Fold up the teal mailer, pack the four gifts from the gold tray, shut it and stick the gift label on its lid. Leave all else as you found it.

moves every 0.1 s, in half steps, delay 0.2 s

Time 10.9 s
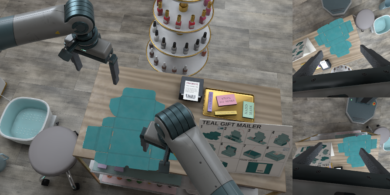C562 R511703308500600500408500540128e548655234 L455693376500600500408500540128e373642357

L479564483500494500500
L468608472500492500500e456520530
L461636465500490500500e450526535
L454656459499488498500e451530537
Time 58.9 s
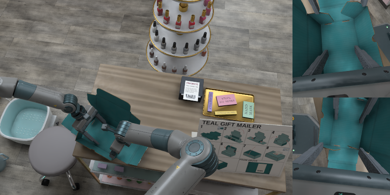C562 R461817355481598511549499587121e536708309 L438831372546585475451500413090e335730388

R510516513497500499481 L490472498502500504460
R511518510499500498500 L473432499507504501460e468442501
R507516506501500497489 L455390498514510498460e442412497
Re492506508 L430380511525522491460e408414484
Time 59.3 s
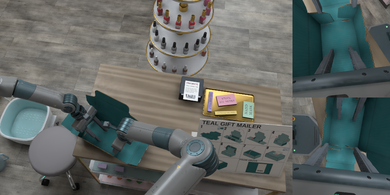C562 R462817357480598510549501587086e537708309 L437830372545586475451500413050e334729388

L410398524531538486489
Re494506507 L399430544536554482500e371492460
R501514497 L395462559538568481500e367538451
L398488566538576481500e384570448
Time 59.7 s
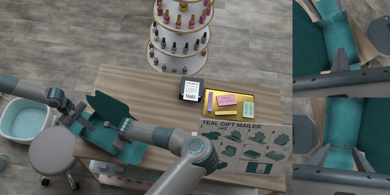C562 R463817358481598512548499588075e536708310 L426812375546587481440515421000e321716386

L403504573538580481500e406584449
L410516574537582480500
L415522574537582480500
L414526579537580475500e462556468
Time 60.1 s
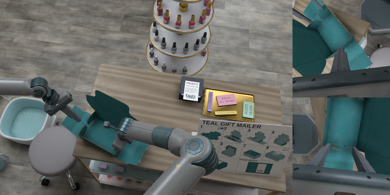C562 R463817358481598511548499587075e536707310 L410809386547586480417536457000e301724378

L409532581536578473500e468570466
L415546576533574470500e482586469
L430564565530570469500e502582480
L457570543524556474500
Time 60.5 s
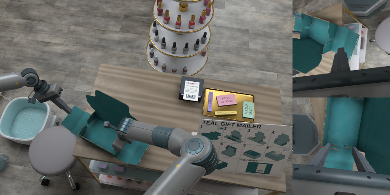C562 R463817358481598511548499587075e536707310 L395814399549583475415552505000e294734372

L481564521516536482500
L499552507510520489500
L506544499506510493500e518564486
L506532499e514566481
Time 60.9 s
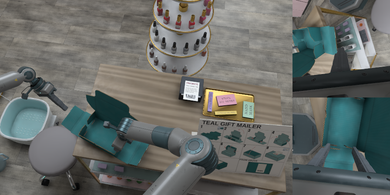C562 R463817358481598511549499587075e536707310 L388824406552579469428561535000e294745370

Le511552484
L502508499502500499500
hold
L501502497
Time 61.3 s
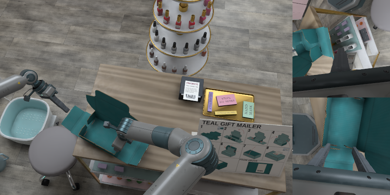C562 R463817358481598511548499587075e536707310 L389829406553579469431562538000e296754367

hold
R500514496496502500490
R499514492
R498514490
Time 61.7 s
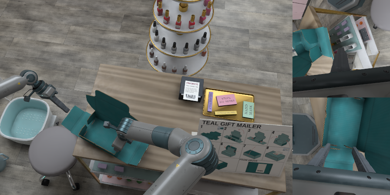C562 R463817358481598511548499587075e536707310 L389830406554579470431562538000e296755367

hold
R500514489498500501500
hold
hold
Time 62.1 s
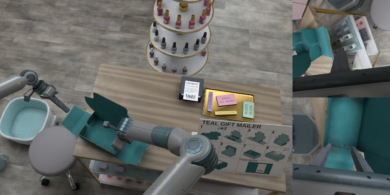C562 R463818358481598511549500587065e536708310 L389830406554579469431562538000e296755367

hold
hold
hold
L522500490498500496500
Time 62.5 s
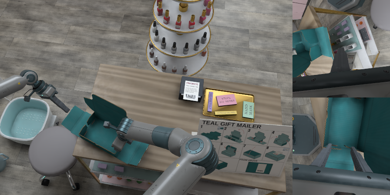C562 R463818357481598511549500587065e536708310 L389830406554579470431562538000e296755367

L540500482498500494500
L549492477498500494500
L544480476
L533464481
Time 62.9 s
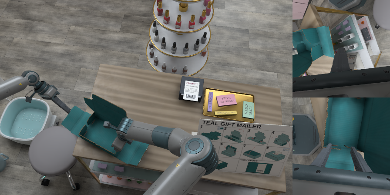C562 R463818357481598510549500587065e536708310 L393830404555577469433564538000e298756367

L526454484
L524450485
L524450485500500500520
L523456483
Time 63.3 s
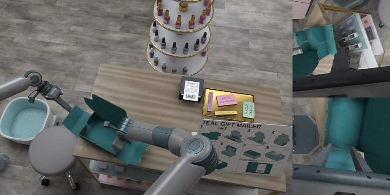C562 R463818357481598510549500587065e536708310 L398825402556577469433564538000e298755368

L522462486500500500540
L526468484499500498522
L532474479499500498514
L550482469
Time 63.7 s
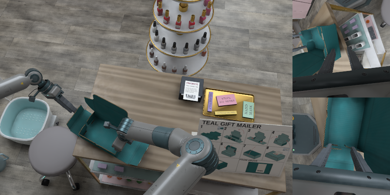C562 R463818357481598510549500587065e536708310 L401818400555577469433564538042e298753369

L566490460
R498510496 L579494455
L583498451e548512520
L583500451503500503500
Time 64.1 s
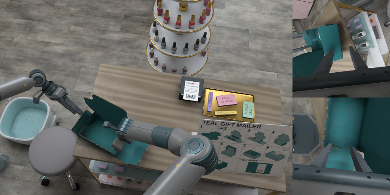C562 R462818357481598510549500587065e536708310 L409815396556577469433564537054e300753370

L575502457507500510500
L554506468513500525500
L531512480522502541494
L513516490529502553500
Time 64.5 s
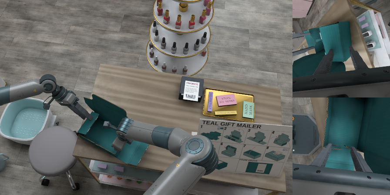C562 R462818357481598510549500587065e536708310 L422816389554579470431561538054e307755373

L503518497533500560488
L496524502533500562500
L494530502530500559493
L494540502524500551500
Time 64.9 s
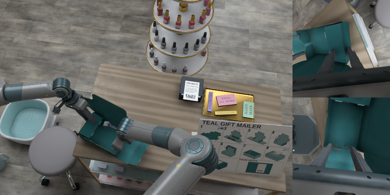C562 R462818357481598510549500587065e536708310 L424818387529594483418533546041e320750380

L496550502518500540495
L494554502509500526500
L496552502
L492540501500500504497
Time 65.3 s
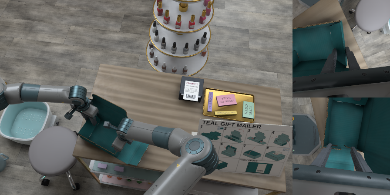C562 R463818357481598510549500587065e536708310 L423824388501600497413503549031e337747384

R500506496 L488526503500500500490
R500484496499498498500 L486520504
R500458496502492495500 L488514503500500500490
R496434502510468489500 L490508502500500500478
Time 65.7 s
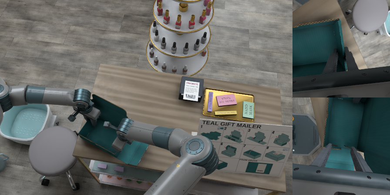C562 R463818357481598510549500587065e536708310 L423830388498600497413500549023e340749384

R493426505518444481495e478432510
R485440506524430470500
R473456508531426460500
R453472507537428455500
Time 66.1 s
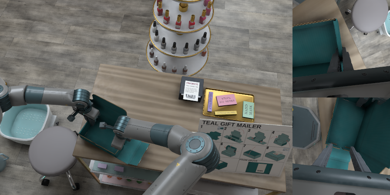C562 R462808358485598513531492595060e535701309 L421831389498600497413500549009e339750384

R433478507540430452500
R417484505542432451500
R406488510542432451460e355490587
R401490517541434449460
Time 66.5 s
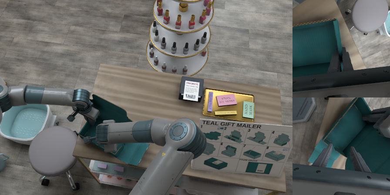C562 R455804359501595530486470595060e524693318 L421831389498600497413500549009e339750384

R398494527538438446460
R391500536532446444500e309524572
R385506546527456442500e318562562
R383516551525460437500e330602550
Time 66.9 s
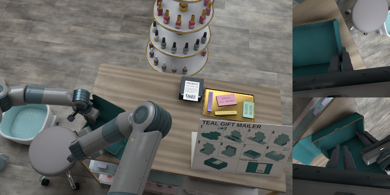C562 R437803363514582555440463571000e491692335 L421831389498600498413500549009e339750384

R387528551523464438500e352630536 L499500498
R411542541518472451500e396638521
R438550529512482468500e444634507
R470540515508492483500e478596501
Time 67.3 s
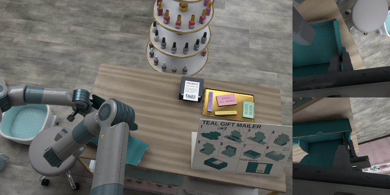C562 R420806371525569568419477553000e470704341 L421831389498600497413500549009e339750384

R490524507e497554499
Re502522499
hold
hold
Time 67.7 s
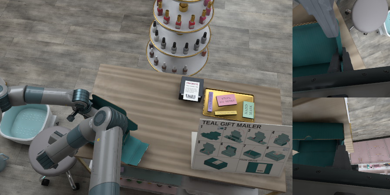C562 R414812374528564572414484548000e463721342 L421831389498600497413500549009e339750384

hold
hold
hold
R502496495
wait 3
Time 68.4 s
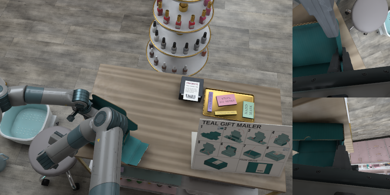C562 R414812374528563572414484548000e463721342 L421831389498600498413500549009e339750384

hold
R501510497e508518499 L501500497500500500506
R501520497e512534497
R501526497e515544495
R501524497e515540495
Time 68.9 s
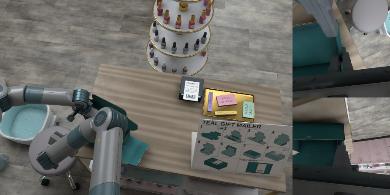C562 R414812374528563572414484548000e463722342 L421831389498600498413500549009e339750384

R502528495e511538495 L501502497
R501532497
R501538497 L501504497498500501506
R501542497 L501506497
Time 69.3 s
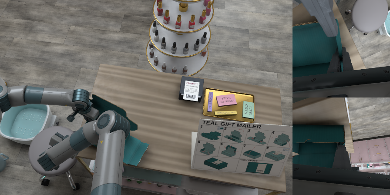C562 R415815374529562573414483548000e465728341 L421831389498600498413500549009e339750384

hold
R503540497
hold
hold
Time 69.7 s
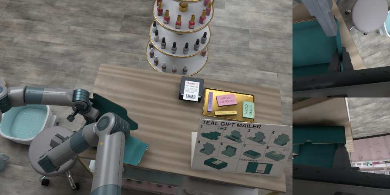C562 R415815374529560575414482548000e464730341 L421831389498600497413500549009e339750384

R501538497
hold
R501538497487498501500
hold
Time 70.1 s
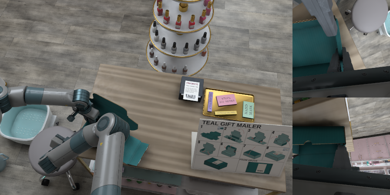C562 R415815373529559575414482548000e464730341 L421831389498600497413499549009e339750384

hold
hold
hold
R501538497
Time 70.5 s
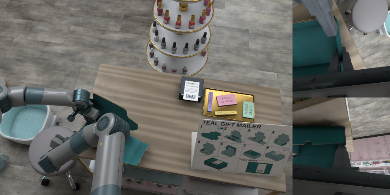C562 R415816374529559575414482548000e464730341 L421832389498600497413499549009e339751384

R501540497
R501542497 L501504497
R501544497 L502506499
hold
